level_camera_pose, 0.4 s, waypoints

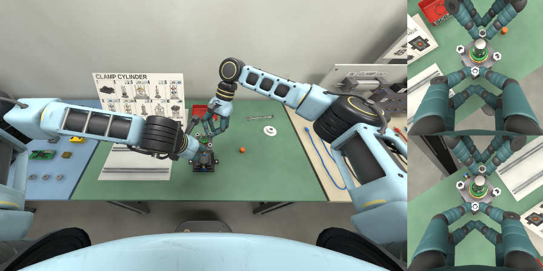R 34 427 325, -25 90 -37, -83 0 55, 7, tips 19 -11 130, 19 12 131, -19 5 129, -19 -6 128. L -34 429 247, 25 89 37, 83 0 -56, 7, tips 19 12 130, 19 -12 131, -19 -5 129, -19 5 129. Base. Head 0 54. Camera 621, 0 81 58, 100 0 0
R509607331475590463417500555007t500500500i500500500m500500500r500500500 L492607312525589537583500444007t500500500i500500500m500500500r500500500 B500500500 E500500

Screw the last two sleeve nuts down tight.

R511607328455589491479499598000t500503499i500495498m500496498r500504498 L489607315545589509520500402000t500497499i500506498m500504498r500496498
